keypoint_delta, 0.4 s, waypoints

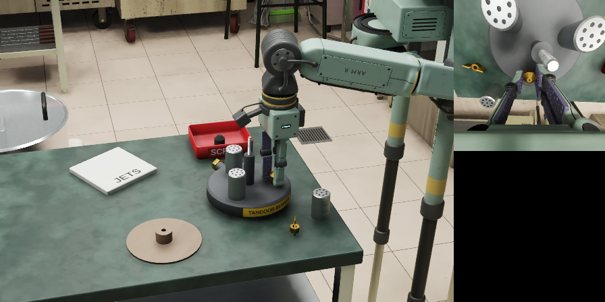R 97 749 1242, 0 100 0, -28 0 96, 22. Base. Camera 803, 0 49 87, 100 0 0

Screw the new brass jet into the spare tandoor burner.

R501500500468500509531500491 B500500500
